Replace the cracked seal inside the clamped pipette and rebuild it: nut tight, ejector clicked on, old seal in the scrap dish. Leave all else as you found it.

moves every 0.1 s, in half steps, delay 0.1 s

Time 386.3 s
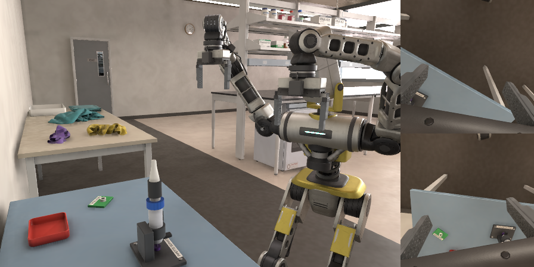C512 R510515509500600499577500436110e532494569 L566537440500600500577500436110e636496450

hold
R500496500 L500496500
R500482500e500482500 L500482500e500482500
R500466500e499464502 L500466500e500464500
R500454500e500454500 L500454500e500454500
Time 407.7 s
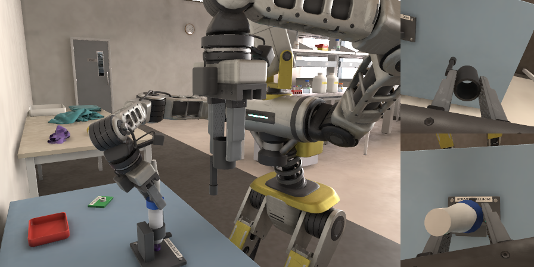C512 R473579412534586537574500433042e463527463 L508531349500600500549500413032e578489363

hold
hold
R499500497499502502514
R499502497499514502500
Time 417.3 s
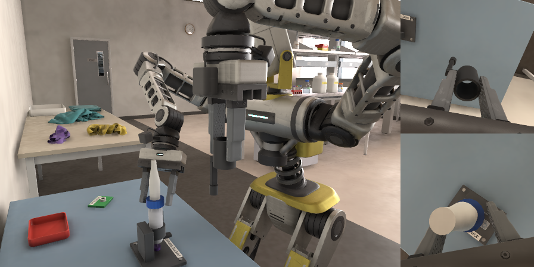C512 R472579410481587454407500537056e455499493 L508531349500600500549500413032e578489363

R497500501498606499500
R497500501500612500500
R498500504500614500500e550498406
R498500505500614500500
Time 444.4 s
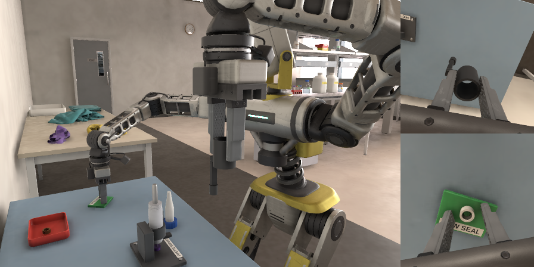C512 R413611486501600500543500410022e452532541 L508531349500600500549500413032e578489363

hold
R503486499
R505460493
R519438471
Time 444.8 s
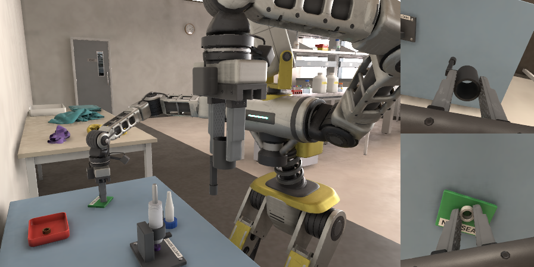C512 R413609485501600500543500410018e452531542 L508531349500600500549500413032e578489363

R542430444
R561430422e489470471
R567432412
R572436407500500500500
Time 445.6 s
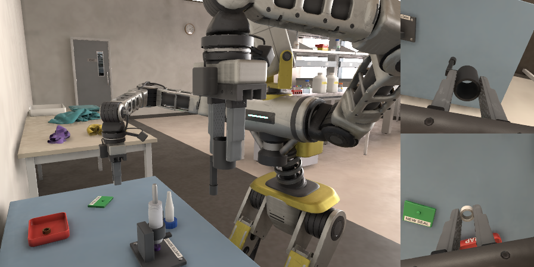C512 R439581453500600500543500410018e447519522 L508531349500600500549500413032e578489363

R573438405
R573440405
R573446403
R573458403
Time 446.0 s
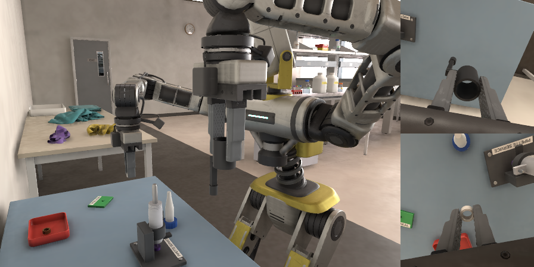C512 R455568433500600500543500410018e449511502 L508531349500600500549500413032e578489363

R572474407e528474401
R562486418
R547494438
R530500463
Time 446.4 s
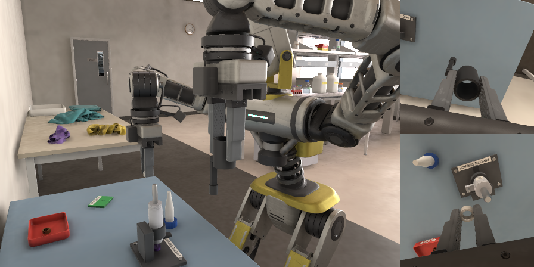C512 R470563414500600500543500410018e455507484 L508531349500600500549500413032e578489363

R511502485
R502500496
hold
hold
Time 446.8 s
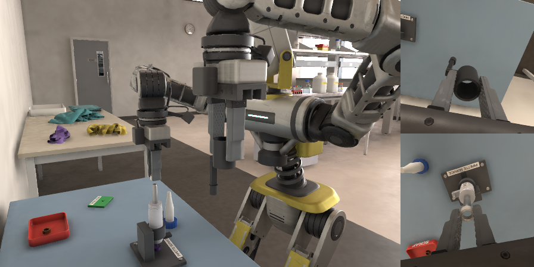C512 R472563411500600500543500410018e456507482 L508531349500600500549500413032e578489363

R499510502
R499522502
R498528499
R498528499
R500530500
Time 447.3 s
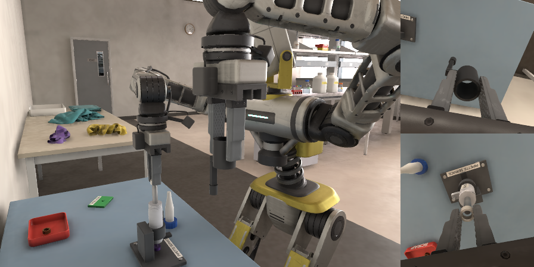C512 R472567411500600500543500410018e455510481 L508531349500600500549500413032e578489363

R500538500
R500548500
R499550502
R499548502
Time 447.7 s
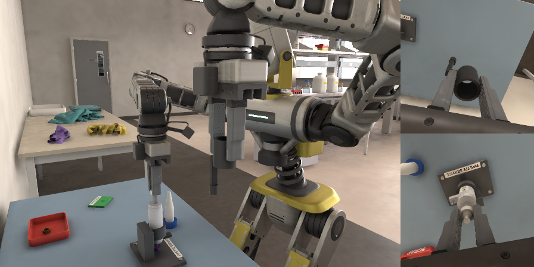C512 R472574411500600500543500410018e454513481 L508531349500600500549500413032e578489363

R499542502
R500528500
R502520501
R502512501
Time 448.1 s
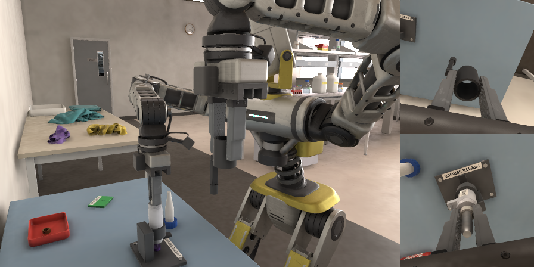C512 R472578411500600499543499410018e454515481 L509531349500600500549500413032e578489363

R502504501
hold
R502502501
hold
hold
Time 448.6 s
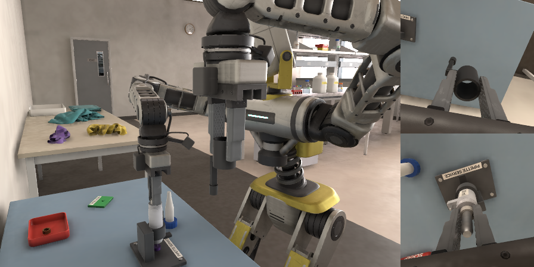C512 R472578411500600499543500410018e454515481 L508531349500600500549500413032e578489363

R502502501503500499528
hold
hold
hold
R498486499
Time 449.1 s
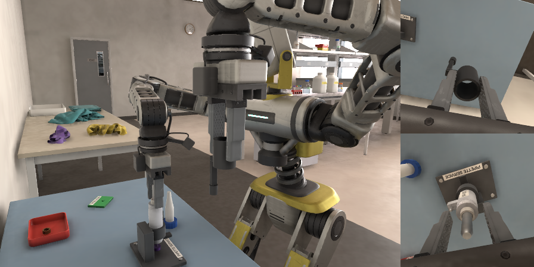C512 R472578411500600501543500410046e454515480 L508531349500600500549500413032e578489363

R498460499
R500434509e505464513
R502422525e503456528
R507438553
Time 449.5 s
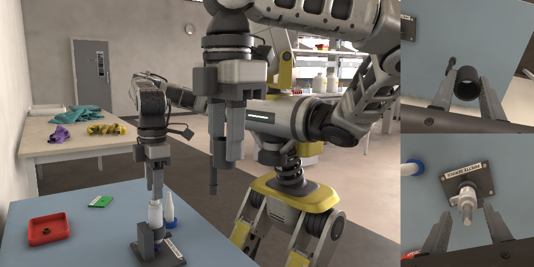C512 R472568413500600500543500410046e455509483 L508531349500600500549500413032e578489363

R512470591
R514508611500500500500
R514542611
R513568595
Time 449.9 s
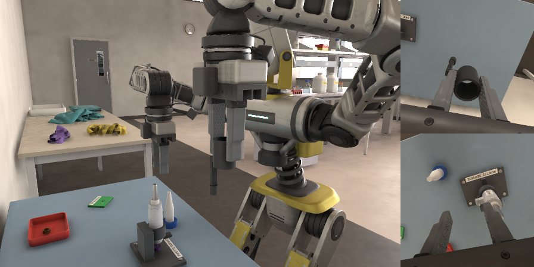C512 R474565432500600500543500410046e450508502 L508531349500600500549500413032e578489363

R510584572e486534557
R507580549e490530537
R505562533
R504538519
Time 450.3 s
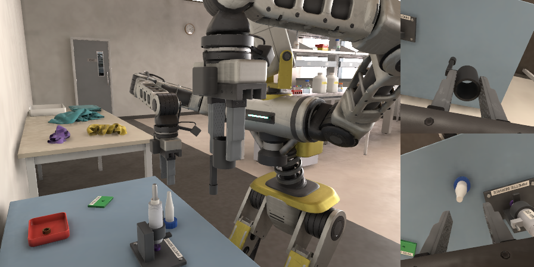C512 R476581446500600500543500410046e447515511 L508531349500600500549500413032e578489363

R501516507
R501504503
hold
hold
R498528499
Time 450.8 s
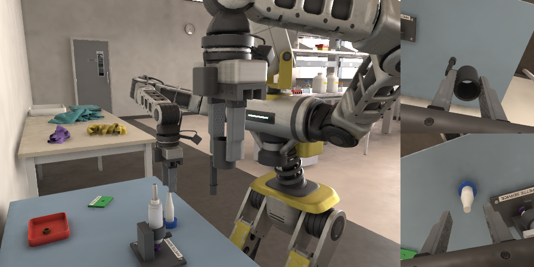C512 R476584448500600500543500410046e447516512 L508531349500600500549500413032e578489363

R498558499
R500578500
R500582500
R502572501
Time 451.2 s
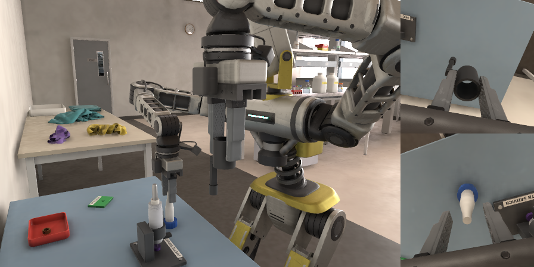C512 R476597448500600501543500410046e446524509 L508531349500600500549500413032e578489363

R499554502e498522490
R499530502
R500510500
hold
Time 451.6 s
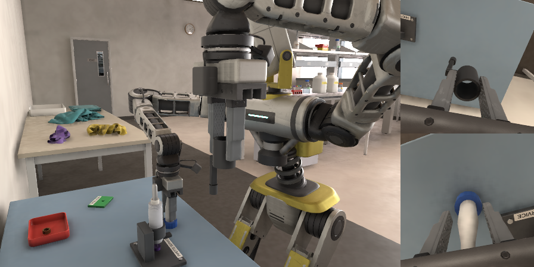C512 R476607448500600500543500410046e445527508 L508531349500600500549500413032e578489363

hold
hold
hold
R500500500500498500472
hold
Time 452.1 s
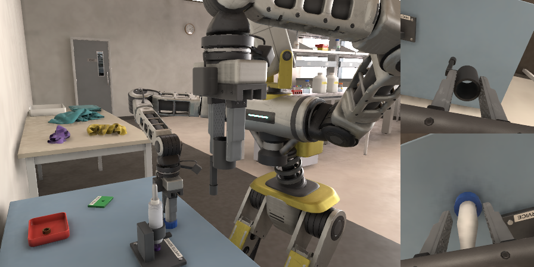C512 R476607448500600500544500410029e445527508 L508531349500600500549500413032e578489363

R500500500500500500500
hold
R500488500
R501466498
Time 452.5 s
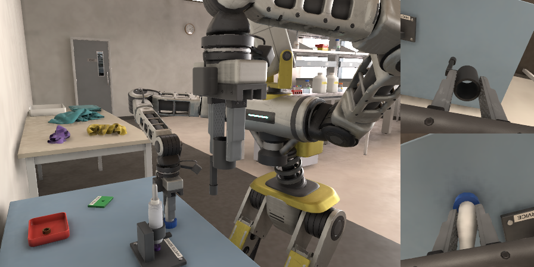C512 R476606448500600500544500410025e445526508 L508531349500600500549500413032e578489363

R499436488
R496410474
R494394458
R494386449e514442469
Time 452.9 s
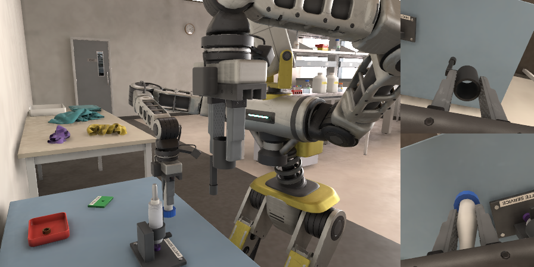C512 R476588443500600500544500410025e446518507 L508531349500600500549500413032e578489363

R493382442e518438464
R492382439
R493388438
R493396438
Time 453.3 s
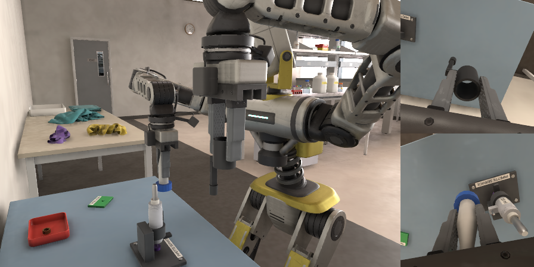C512 R474563430500600500544500410025e451507498 L508531349500600500549500413032e578489363

R491424426
R489464412
R489510421
R492550455
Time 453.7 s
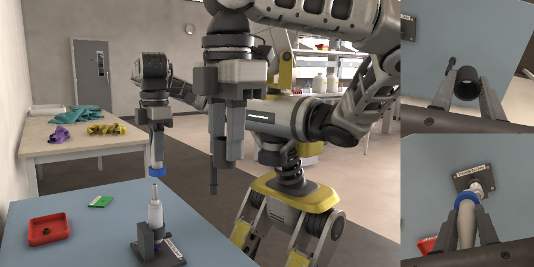C512 R473554413501600501544501410025e457504483 L508531349500600500549500413032e578489363

R496566485e495524487
R499560497
R501546498
R500534500
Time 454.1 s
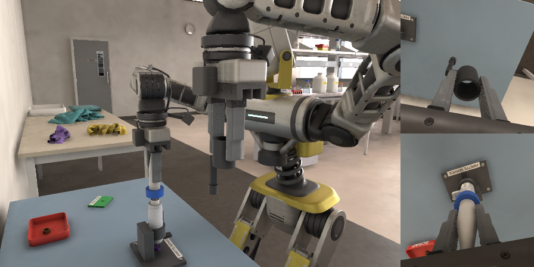C512 R472566411500600500544500410025e455509481 L508531349500600500549500413032e578489363

R500526500
R500524500
R500520500
hold
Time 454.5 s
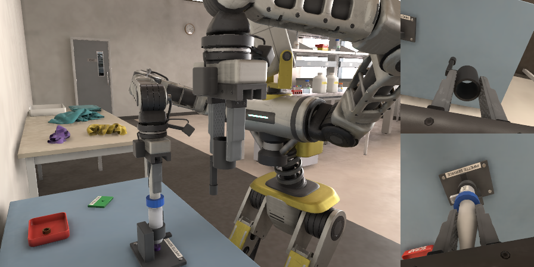C512 R472571411500600500544500410025e455511481 L508531349500600500549500413032e578489363

hold
hold
R500502500500500500531
hold
hold
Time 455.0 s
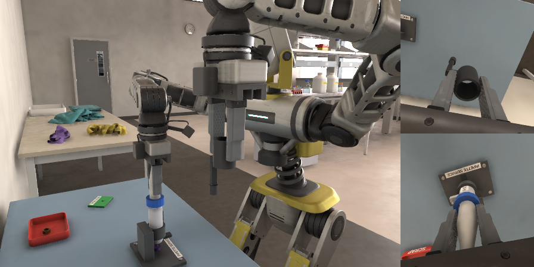C512 R472571411500600500544500410055e455511481 L508531349500600500549500413032e578489363

hold
R500498500504492491500
R502496501512480477500
R502496501522468464500
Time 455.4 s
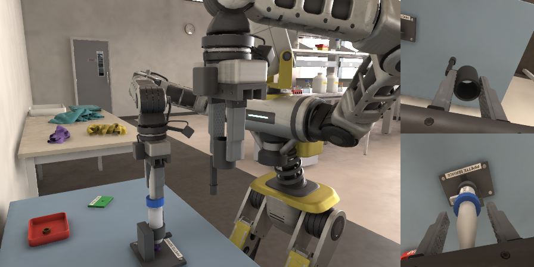C512 R472571411505600503547500412056e455513479 L508531349500600500549500413032e578489363

R503496503531460455500
R503502503532460457500
R502514501529464465500
R502528501521472477500
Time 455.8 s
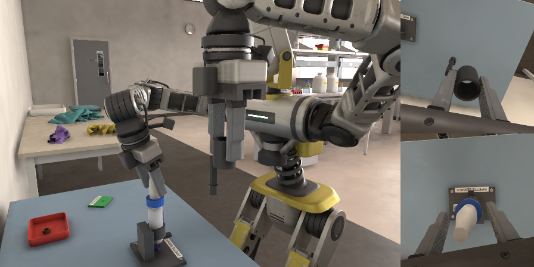C512 R473571412530591529570500428056e461522466 L508531349500600500549500413032e578489363

R499542502510482491500
R499538502
R499520502499498502500
R498506499
